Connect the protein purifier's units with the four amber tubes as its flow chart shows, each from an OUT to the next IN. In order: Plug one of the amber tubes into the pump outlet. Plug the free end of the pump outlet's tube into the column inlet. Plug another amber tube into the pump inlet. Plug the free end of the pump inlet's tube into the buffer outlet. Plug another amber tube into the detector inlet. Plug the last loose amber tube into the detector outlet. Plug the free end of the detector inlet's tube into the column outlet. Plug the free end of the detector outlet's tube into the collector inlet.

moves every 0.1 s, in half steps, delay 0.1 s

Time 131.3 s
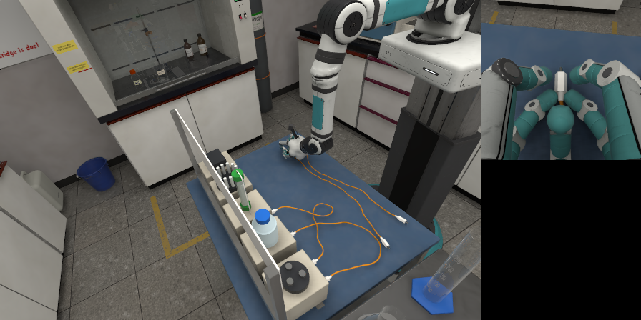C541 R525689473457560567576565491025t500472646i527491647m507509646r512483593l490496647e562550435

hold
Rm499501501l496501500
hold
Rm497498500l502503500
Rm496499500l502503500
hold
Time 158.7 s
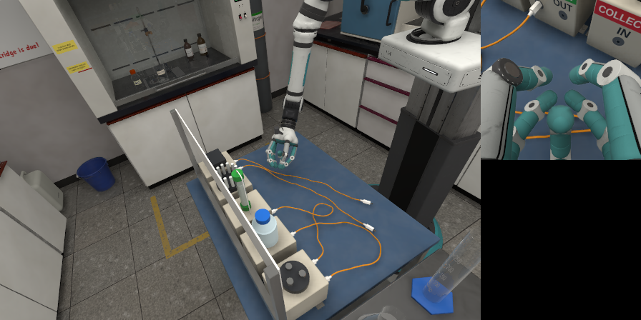C541 R513668426467565432477564573025t500472646i527491647m507510647r512483593l488497647e562529467

R566502438497462499500
R565500441496462499500
R563500443496464499500
R559500444496464499500
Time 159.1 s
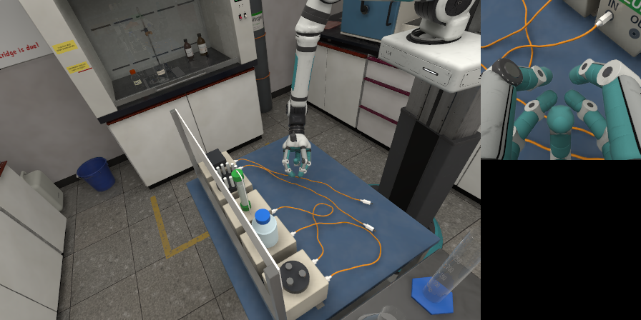C541 R527668412487564424458566562025t500472646i527491647m507510647r512483593l488497647e561530461

R558500445496462501500
R556500448496462501500
R556500448496464501500
R555500450496464501500
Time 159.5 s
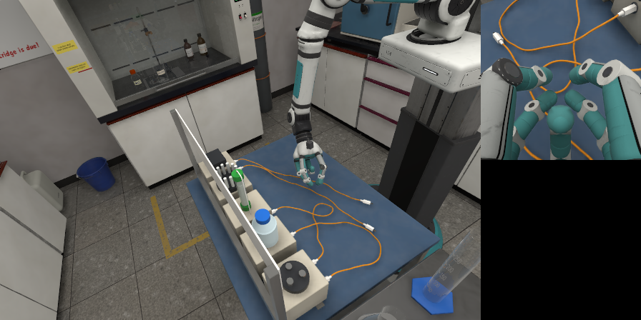C541 R541669400509562422442567547025t500472646i527491647m507510647r512483593l488497647e562532452

R553502451497464503500
R551502451497464503500
R549502452497464503500
R548504454497464503500
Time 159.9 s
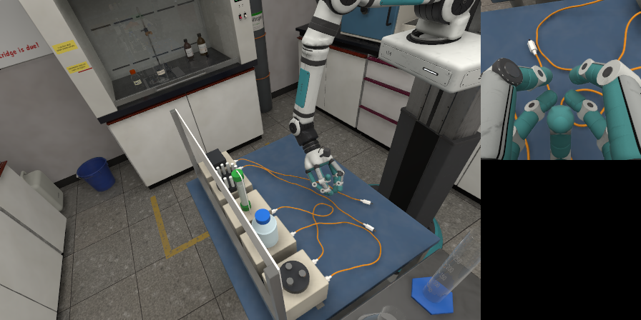C541 R553670388528561426430566528025t500472646i527491647m507510647r512483593l488497647e563534442

R548512454497464503500
R547520457497464503500
R540532461497472503500
R534542470498480501500
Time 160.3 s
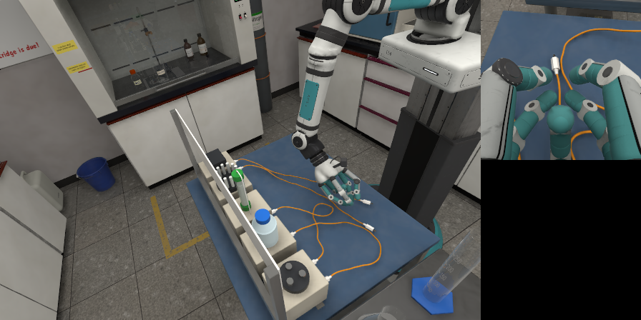C541 R563673378546560435424565506025t500472646i527491647m507510647r512483593l488497647e565538432

R522544484500490500500
R509538495
R503522501500500500500
R501506502
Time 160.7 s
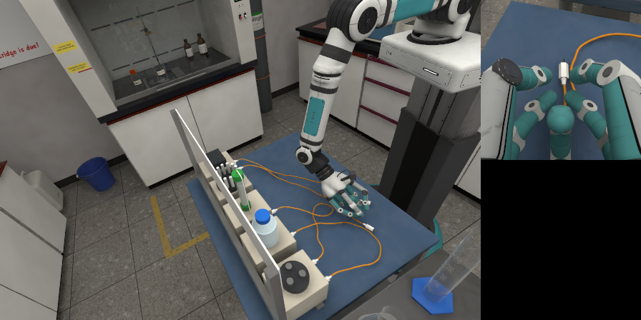C541 R568682374552560439424565499025t500472646i527491647m507510647r512483593l488497647e566548426

hold
hold
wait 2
R499498504
hold
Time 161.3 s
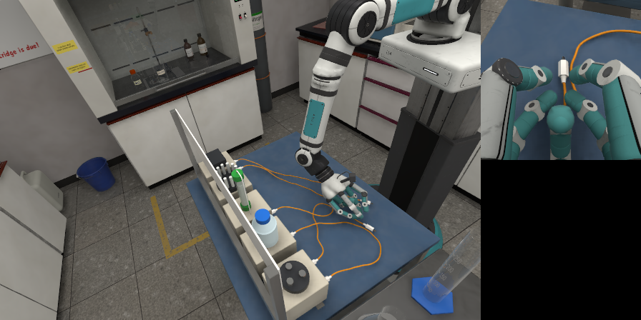C541 R568683374552560439424565499025t500472646i527491647m507510647r512483593l488497647e566549426

hold
hold
R511500488
R521504474
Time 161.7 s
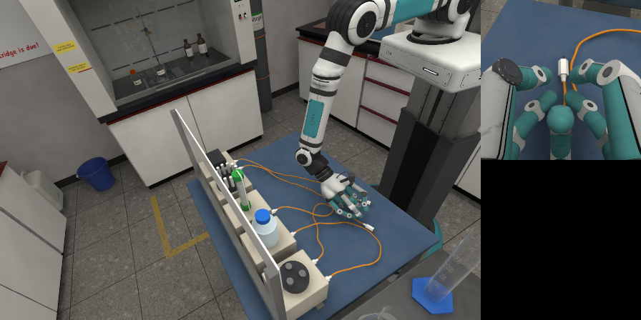C541 R568683374552560439424565499025t500472646i527491647m507510647r512483593l488497647e566549427

R524510471
R522514478
R520516491
R519516506
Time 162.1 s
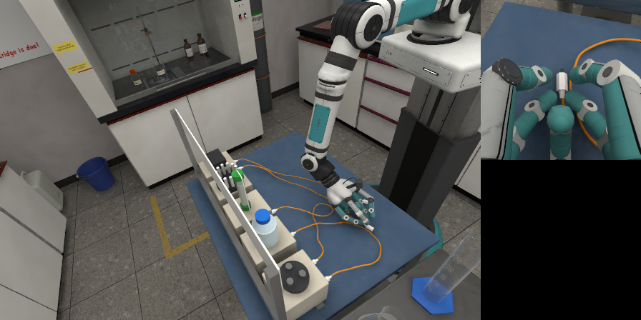C541 R572685368552560439424565499025t500472646i527491647m507510647r512483593l488497647e568551422

R516510511
R512502511
hold
hold
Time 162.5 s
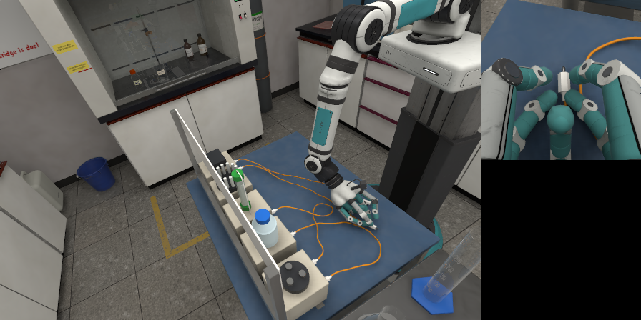C541 R575688369552560439424565499025t500472646i527491647m508509647r512483593l488497647e568552421

Rm498501499
hold
R501498502498498501500m498502499
R499502498498496501500m499502500
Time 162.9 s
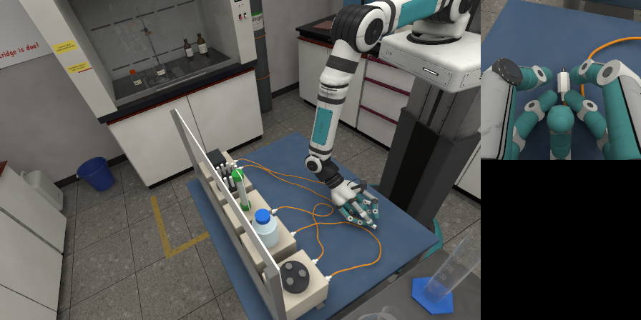C541 R576688369552560439424565499024t500472646i527491647m507510646r512483593l488497647e568552422

R498504494500496500500m500502501
R500502494m500500501
R502500499500498500500m501499501
Rm502498501
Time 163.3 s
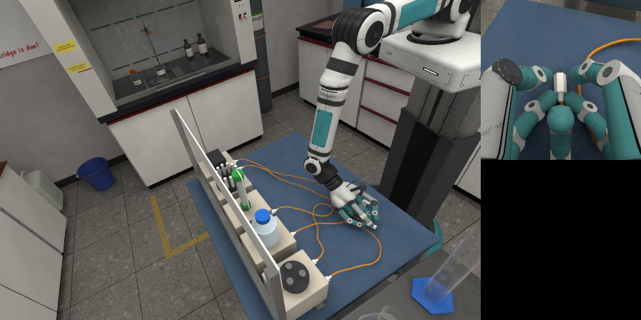C541 R575689368553560440424565497025t500472646i527491647m506511646r512483593l488497647e569554421

Rm502498501
Rm500496499l503501499
Rm498497499
Rm496497498
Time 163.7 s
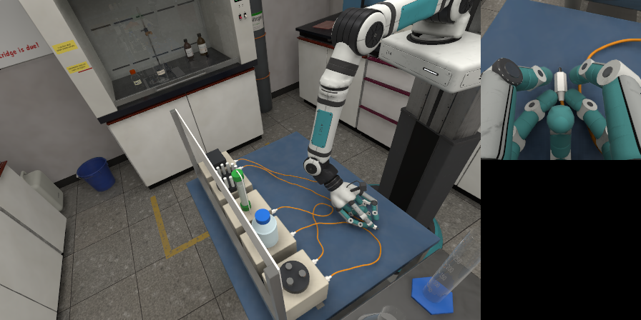C541 R575689368554560441424565496024t500472646i527491647m508508647r512483593l489496647e569554421

Rm496498499l503501500
Rm495499499
Rm494499499
Rm493499498l505502498
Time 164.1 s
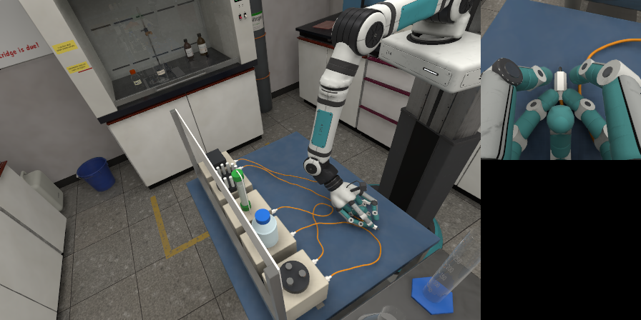C541 R575689368554560441424565496023t500472646i527491647m506507647r512483593l490497647e569554421

Rm493497496l507503496
Rm493497496
hold
hold
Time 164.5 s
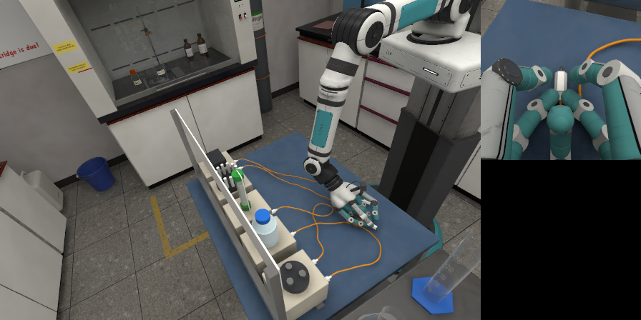C541 R575689368554560441424565496022t500472646i527491647m505507647r512483593l491497647e569554421

R503488501
R503476501
R501470502
R501470502
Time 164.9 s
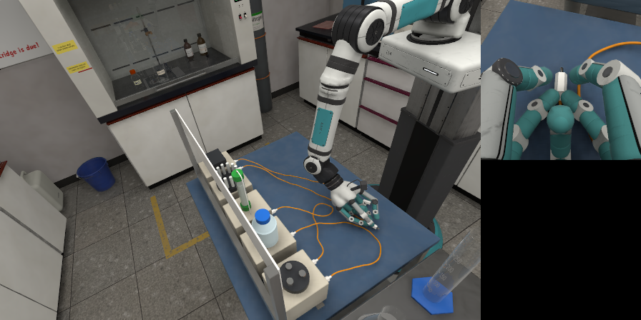C541 R575686368554560441424565497022t500472646i527491647m503508647r512483593l491497647e569552421

R501480504
hold
hold
hold
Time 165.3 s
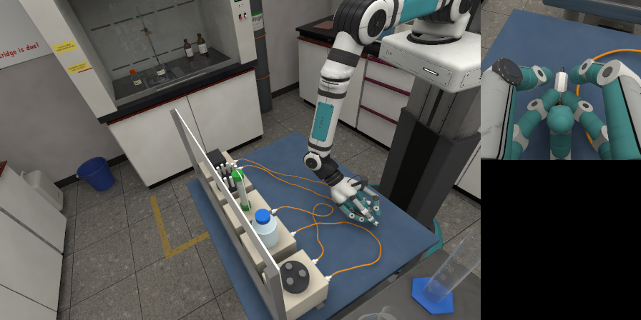C541 R575683368553560441424564496023t500472646i527491647m503508647r512483593l491497647e569548421

R502506512
R503514520
R501518523
R500518519
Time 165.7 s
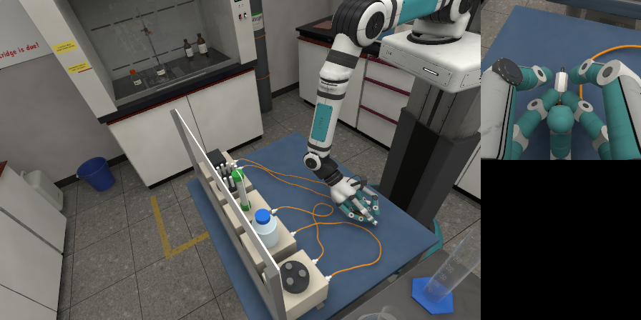C541 R575684370554560441424565496023t500472646i527491647m503508647r512483593l491497647e568549422

R501514510
R502510506
hold
R501500502
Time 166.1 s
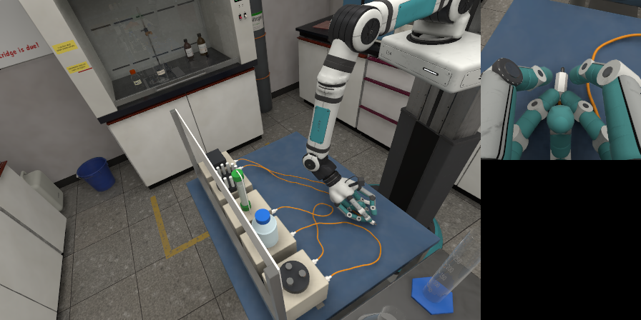C541 R575688373554560441424565496023t500472646i527491647m503508647r512483593l492497647e567552423

hold
hold
Rm502503500l497499500
hold
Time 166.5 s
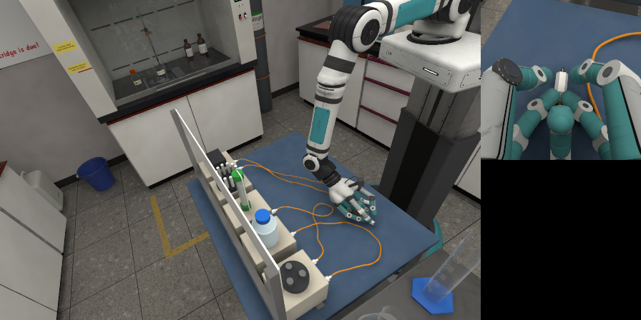C541 R575688373554560441424565496022t500472646i527491647m503508647r512483593l492496647e567553423

hold
Rm502503500l497499500
Rm502502500l497500500
Rm502501500
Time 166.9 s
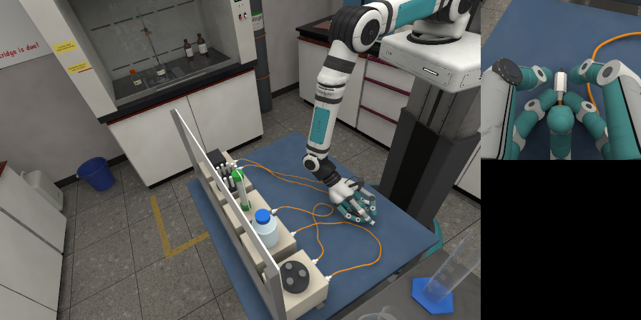C541 R575688373554560441424565496025t500472646i527491647m505511646r512483593l489495647e567553423

Rm502500500
hold
Rm501500500
Rm501500500
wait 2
R505502503500506500500
R507504502500510500500
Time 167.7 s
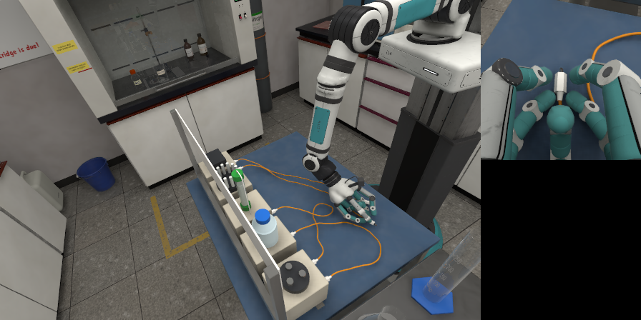C541 R575688373554560441424565496026t500472646i527491647m508511646r512483593l487495647e567553423

R505504503500508500500
Rm500501501
Rl498502500
Rm499502501l497503500
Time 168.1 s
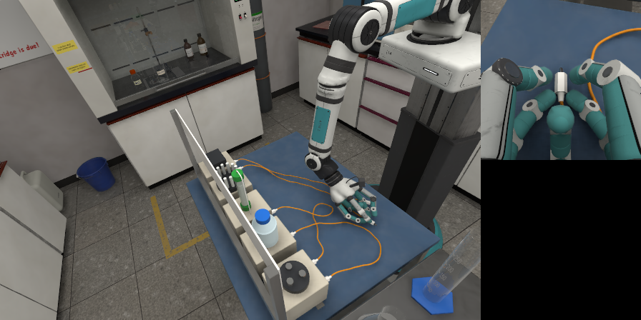C541 R576689373551560438424565500025t500472646i527491647m509510646r512483593l488495646e567553424

Rm496499500l502505500
Rm495500500l502506500
Rm494500500
Rm494500499l502505499
hold
Rm495500499
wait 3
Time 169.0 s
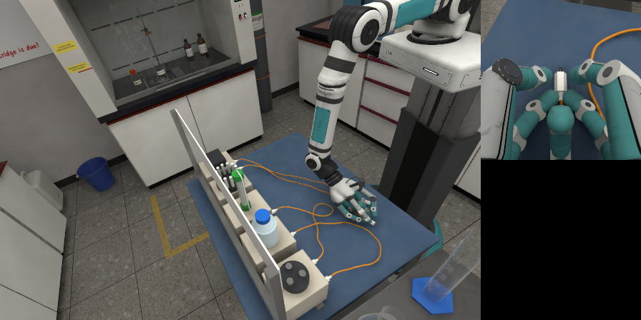C541 R576689373551560438424565500023t500472646i527491647m506508647r512483593l490497646e567553424

hold
R503490501
R503480501
R501470502m497498499l504499500
R501470504l505496499
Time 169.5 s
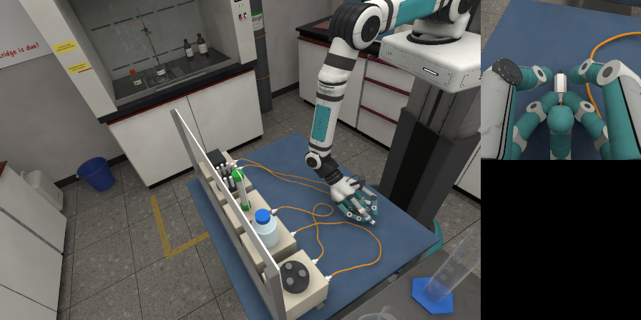C541 R576686372550560438424565501024t500472646i527491647m504510647r512483593l489499647e567551424

R501480502l505496499
R503492501l506498498
Rl505501498
Rl502503498
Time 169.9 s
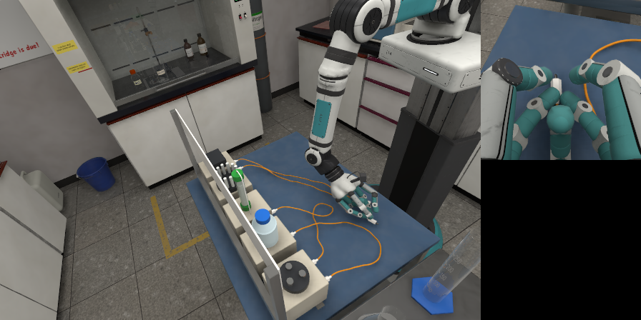C541 R576683372550560438424565501022t500472646i527491647m502508646r512483593l494495646e568547424

Rm504501500l496502500
Rl496502500
hold
Rm503502500l496499501
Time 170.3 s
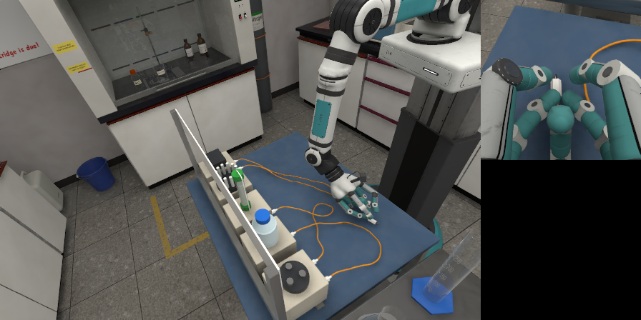C541 R576683372551560438424565500023t500472646i527491647m505508646r512483593l492497645e568547424

Rl497499501
hold
hold
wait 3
R506512504501494502500
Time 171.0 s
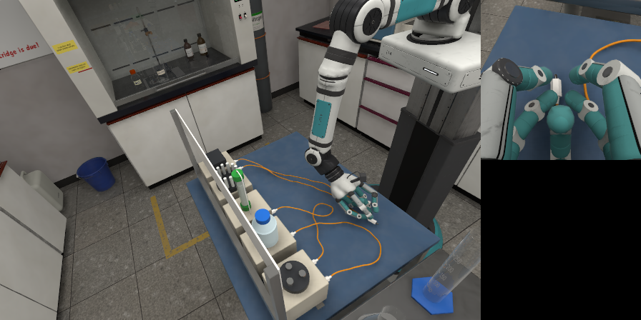C541 R576683372551560438424565500025t500472646i527491647m507510646r512483593l489496646e568547424

R511526507501490502500
R510528505
R505518503
R503508503
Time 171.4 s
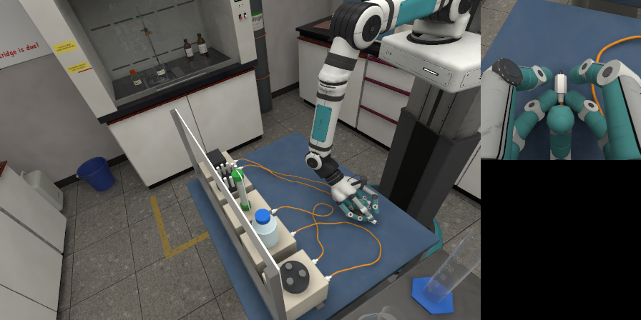C541 R577688373553561441423564497025t500472646i527491647m507510646r512483593l489496646e568551423

hold
Rm499499500
Rl498501501
Rm498498500l502502500
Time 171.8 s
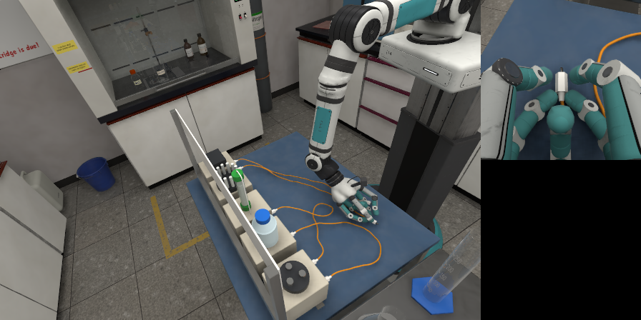C541 R577689373553561441423564497025t500472646i527491647m507509646r512483593l489496646e567552423

hold
Rm498498500l502503500
Rl502503500
Rm498498500
Rl503504499
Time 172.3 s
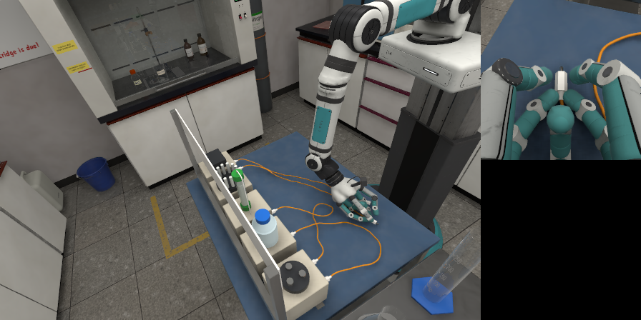C541 R577689373553561441423564497024t500472646i527491647m506508647r512483593l491497647e567552423

Rm497498499l504505497
Rm496497498l505505497
Rm494497497l505505497
R503500501l505505497
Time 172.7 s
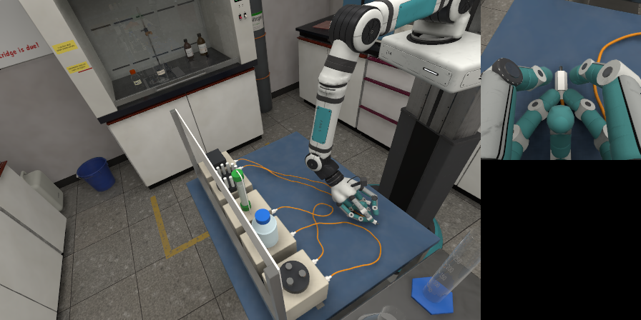C541 R577689373553561441423564497023t500472646i527491647m506508647r512483593l492497647e567552423

hold
Rl503504497
Rm495498497
R503498501
R503490501
R501478502
R501470502
R503470503
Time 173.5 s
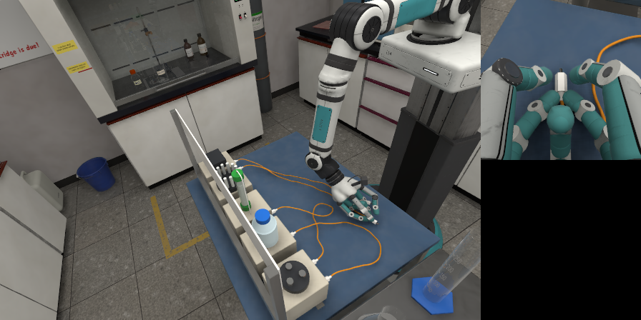C541 R577687373553561441423564497024t500472646i527491647m505509647r512483593l491498647e568550423

R503480501
hold
hold
hold
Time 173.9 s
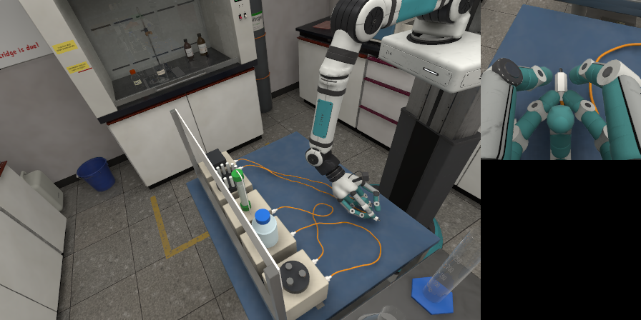C541 R577683373553561441423564497024t500472646i527491647m505509647r512483593l490498647e568547423

R492478509499508498500
R484460514499516498500
R478458516499526496500
R478466518500534494500
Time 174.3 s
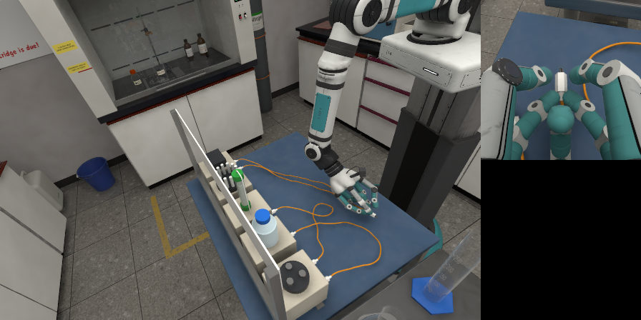C541 R574678374548560436424565504024t500472646i527491647m505509647r512483593l490498647e567543425

R475472519500538494500
R473476520500538494500
R469478521500538494500
R467482522501536496500
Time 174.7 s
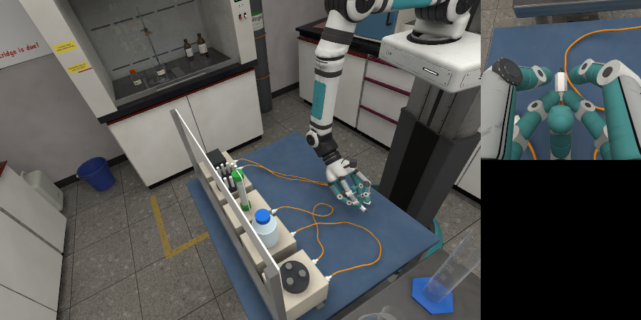C541 R568672378532558425431569524024t500472646i527491647m505509647r512483593l490498647e566536431

R465486522501536496500
R465490522501538496500
R461492523503538497500
R460494524503538497500
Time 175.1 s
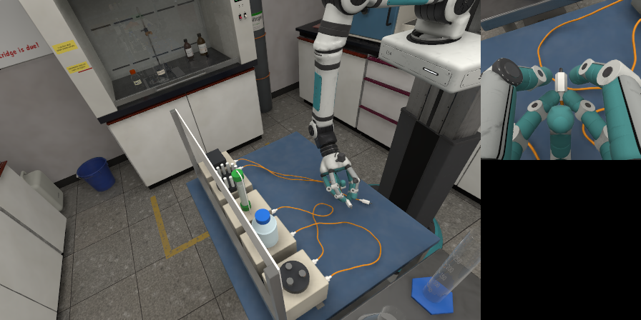C541 R559670382512558419443570543024t500472646i527491647m505509647r512483593l490498647e565533436

R459496522504538499500
R457498523504538499500
R456498525504538499500
R454498526503538501500
